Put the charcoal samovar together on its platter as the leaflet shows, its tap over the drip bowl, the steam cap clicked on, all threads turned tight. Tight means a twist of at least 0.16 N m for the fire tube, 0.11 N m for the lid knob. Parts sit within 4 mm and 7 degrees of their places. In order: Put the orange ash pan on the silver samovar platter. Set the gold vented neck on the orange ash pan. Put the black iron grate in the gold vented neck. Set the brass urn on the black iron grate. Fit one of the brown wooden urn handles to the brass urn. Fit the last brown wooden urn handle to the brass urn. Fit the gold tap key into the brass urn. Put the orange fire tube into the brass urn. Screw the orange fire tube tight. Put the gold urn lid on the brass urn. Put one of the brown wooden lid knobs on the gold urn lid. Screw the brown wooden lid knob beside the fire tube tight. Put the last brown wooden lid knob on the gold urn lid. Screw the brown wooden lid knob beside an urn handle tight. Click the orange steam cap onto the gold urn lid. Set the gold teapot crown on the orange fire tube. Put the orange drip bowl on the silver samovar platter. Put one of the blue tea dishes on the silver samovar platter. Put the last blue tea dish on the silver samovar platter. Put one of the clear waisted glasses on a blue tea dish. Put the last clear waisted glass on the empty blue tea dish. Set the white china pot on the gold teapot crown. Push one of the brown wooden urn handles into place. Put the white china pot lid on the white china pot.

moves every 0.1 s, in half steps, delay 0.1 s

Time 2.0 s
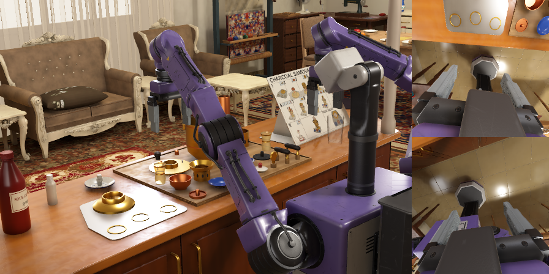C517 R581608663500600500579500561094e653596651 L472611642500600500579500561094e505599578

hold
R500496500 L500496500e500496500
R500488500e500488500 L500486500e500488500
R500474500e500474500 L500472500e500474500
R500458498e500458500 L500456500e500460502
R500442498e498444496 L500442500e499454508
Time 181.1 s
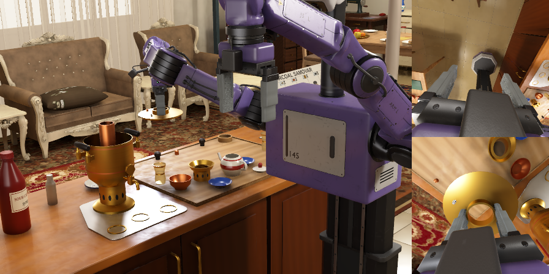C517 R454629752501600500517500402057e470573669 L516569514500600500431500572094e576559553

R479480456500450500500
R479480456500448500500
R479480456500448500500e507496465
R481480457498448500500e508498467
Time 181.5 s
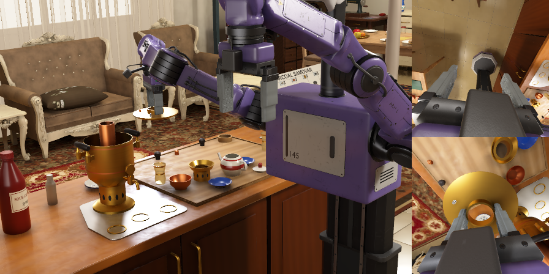C517 R451626745501600500543500410057e471573663 L516569514500600500431500572094e576558553

R481480457498450500500
R481480455498450500500
R479480456500450500500
R479480456500450500500
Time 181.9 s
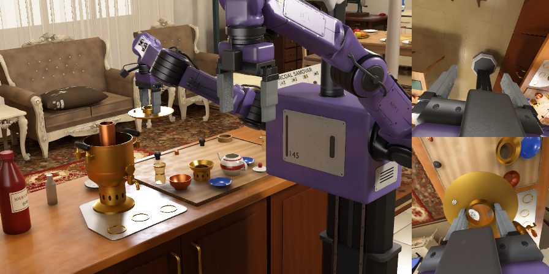C517 R448623738501600500567499425057e472572658 L516569514500600500431500572094e576558553

R479480456500450500500e512498469
R479480456500450500500
R479480456500450500500
R479482458498448500500
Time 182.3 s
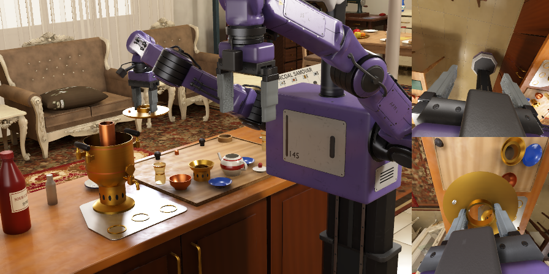C517 R444621731501600500584499446057e474572653 L516569514500600500431500572094e576558553

R479480458498448500500e512496475
R481480457498448500500
R481480455500450502500
R479480456500450502500
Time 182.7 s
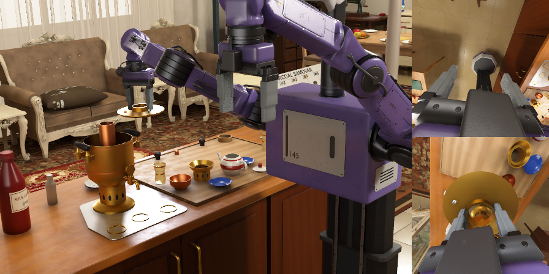C517 R441618725501600500596499472057e476571649 L516569514500600500431500572094e576558553

R479480456500450500500
R479480456500450500500e512496479
R481480455498450500500e512498479
R481480457498450500500
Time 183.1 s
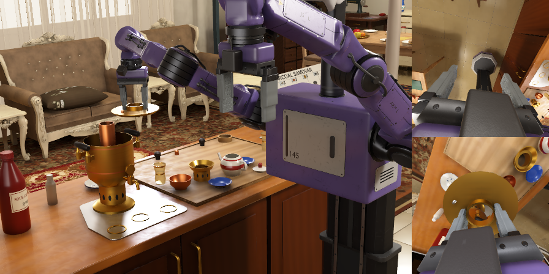C517 R437616718501600500600499498057e479570646 L516569514500600500431500572094e576558553

R481480457498450500500
R479480458500448500500
R479482456500448500500
R479480456500450500500e513498483
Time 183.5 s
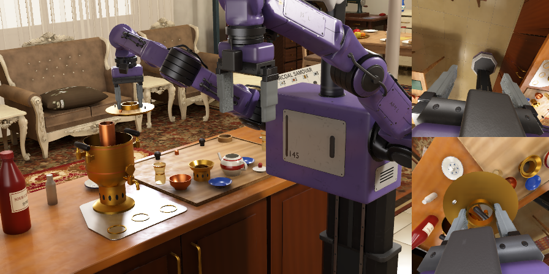C517 R434613711501600500597499525057e480569643 L516569514500600500431500572094e577558553

R481480455500450500500
R481480455500450500500
R479480456500450500500
R479480458498450500500
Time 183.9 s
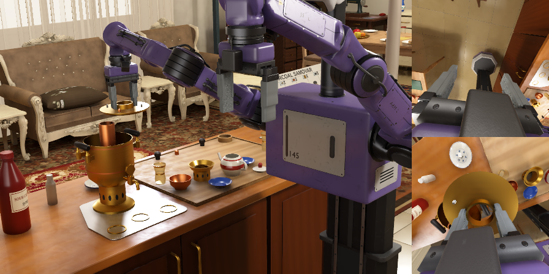C517 R430610705501600500586499551057e482569640 L516569514500600500431500572094e576558553

R479480458498450500500e509498489
R481480457498448502500
R479480456500448502500
R481482455500448500500
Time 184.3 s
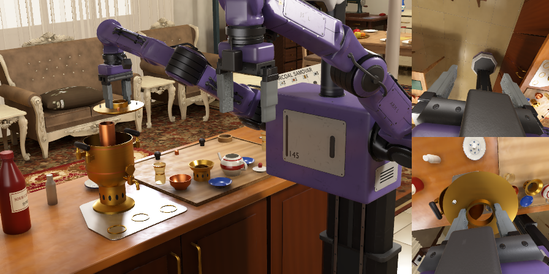C517 R427608698501600500569500572057e484568639 L516569514500600500431500572094e577558553

R479480456500450500500
R481480455500450500500
R479480458500450500500e506498496
R481482459500452500500e504500496
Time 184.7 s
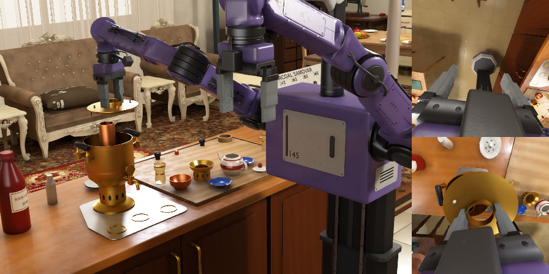C517 R423605691501600500547500588057e486567638 L516569514500600500431500572094e577558553

R481486461498454500500e502504496
R486502469498464500500e501508492
R490518477498472500500e499514488
R495528486e499518484
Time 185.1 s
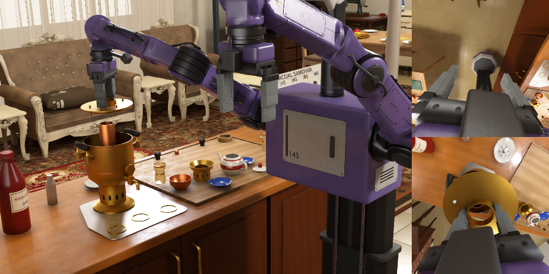C517 R420604685501600500523500597057e486568637 L516569514500600500431500572094e576558553

R500528494e499516486
R502518498e499510492
Re502504496
R502500500
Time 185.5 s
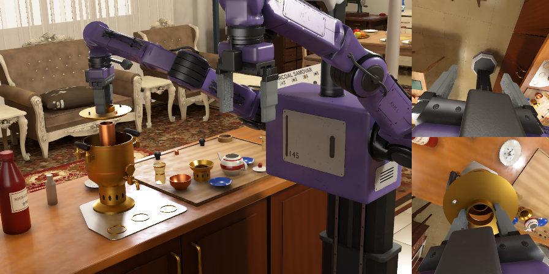C517 R420608683501600499516500599057e486570635 L516569514500600500431500572094e576558553

R502498500
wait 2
R502508498
R502516498
R504522498
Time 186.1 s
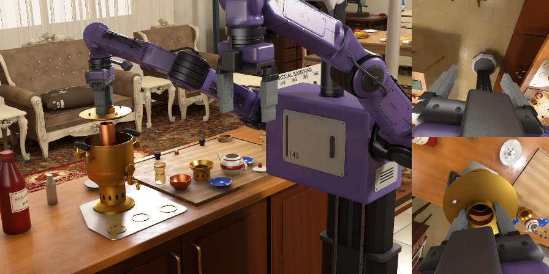C517 R420609683501600499516500599057e485570635 L516569514500600500431500572094e576558553

R502520498
hold
R502506500
hold
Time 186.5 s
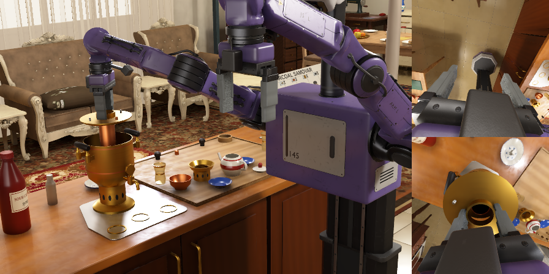C517 R420612683501600499516500599057e485572633 L516569514500600500431500572094e576558553

hold
R502496500
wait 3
R502500500
R502506500
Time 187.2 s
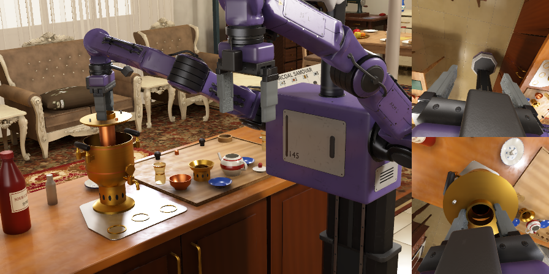C517 R420613683501600499516500599057e485572633 L516569514500600500431500572094e576558553

R502510500502502500500
R500512500
R500512500
R502512500500500500500
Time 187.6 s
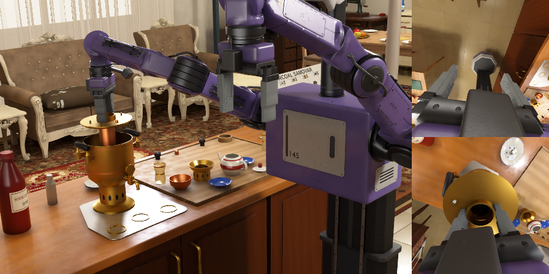C517 R420615683501600500517500599057e485573633 L516569514500600500431500572094e576558553

R502512500
R502512500
R502512500
R502512498
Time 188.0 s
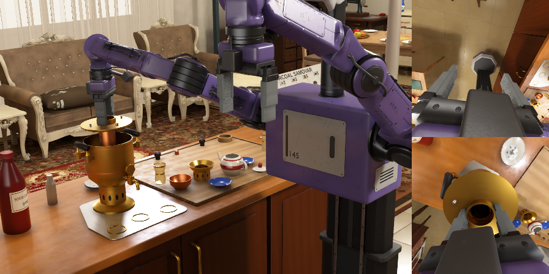C517 R420617683501600500517500599057e485574632 L516569514500600500431500572094e576558553

R502512498
R502512498
R502512500e496514494
R502512500
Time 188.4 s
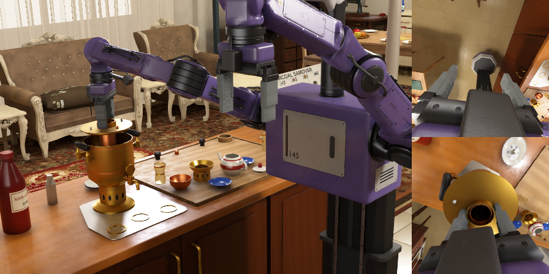C517 R420619683501600500517500599057e485575631 L516569514500600500431500572094e576558553

R502512500
R502510500
R502512500
R502512500
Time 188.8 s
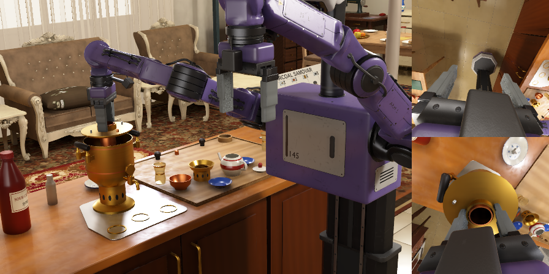C517 R420622683501600500517500599057e484577630 L516569514500600500431500572094e576558553

R502512500
R502512500
R502512500
R502512500
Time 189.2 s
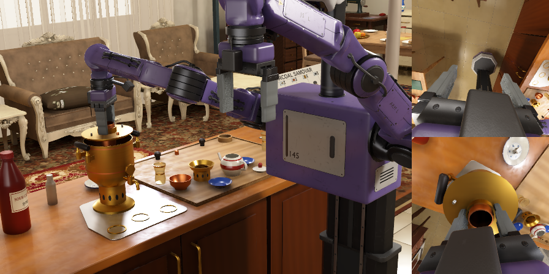C517 R420624683501600500517500599057e484578630 L516569514500600500431500572094e576558553

R502512500
R502512500
R502512500
R502510500
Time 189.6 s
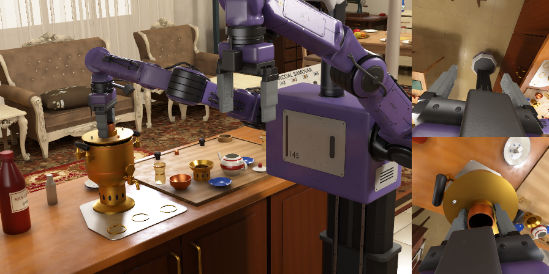C517 R420627683501600500517500599057e484579629 L516569514500600500431500572094e576558553

R502510500
R502508500
R502508500
R500506500
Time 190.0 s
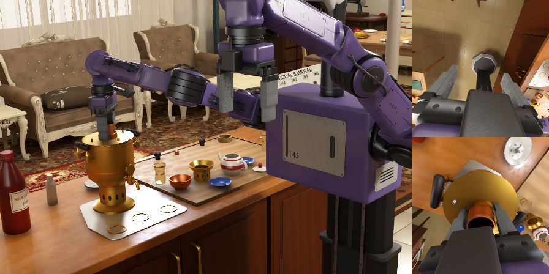C517 R420629683501600500517500599057e484580629 L516569514500600500431500572094e576558553

hold
R500504500
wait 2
R500502500
R500502500500500500511
